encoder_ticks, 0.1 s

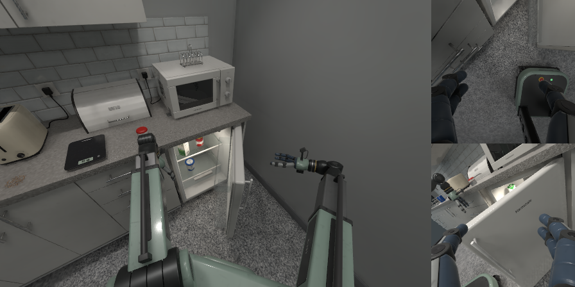R joints 21 82 171 76 -97 15, 646 -143 879, 20 95 -23, 86 -28 -42, 113, tips 0 -66 146, 12 64 147, -12 64 147. L joints 33 95 46 1 -95 56, 441 423 813, 1 -2 -100, -1 -100 1, 114, tips 0 66 146, 12 -65 147, -12 -65 147. Torso joints 508. Camera 41 22 1486, 72 19 -67, 26 -97 0
2283,2981,171,2908,949,2224,113,0,-66,146,12,64,147,-12,64,147,2429,3128,46,2061,971,2687,114,0,66,146,12,-65,147,-12,-65,147,508

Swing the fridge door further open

2286,2978,181,2858,984,2181,100,0,-59,145,12,54,146,-12,54,146,2427,3114,48,2145,1014,2657,108,0,61,146,12,-66,147,-12,-66,147,508
